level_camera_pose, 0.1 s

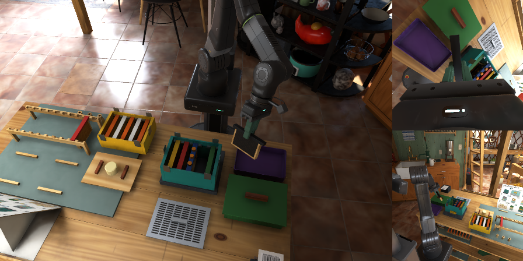R 172 784 628, -19 93 -32, -71 -35 -60, 17. Base. Camera 1893, -1 77 64, 100 1 0
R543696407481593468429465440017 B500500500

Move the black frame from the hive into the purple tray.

R550700408482591462440459431000
